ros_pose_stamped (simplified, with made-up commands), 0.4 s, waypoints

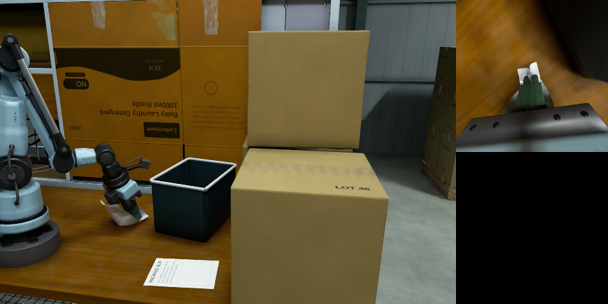R 201 192 19, 17 31 -93, 87 -49 0, 2. Camera 649 -721 494, -18 94 -28, 98 19 0
pose: {position: {x: 0.2014, y: 0.1916, z: 0.0185}, orientation: {x: -0.849, y: -0.496, z: -0.155, w: 0.091}}
gripper: {position: 0.0018}

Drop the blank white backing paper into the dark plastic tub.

pose: {position: {x: 0.2026, y: 0.1925, z: 0.1567}, orientation: {x: -0.847, y: -0.491, z: -0.175, w: 0.101}}
gripper: {position: 0.0037}
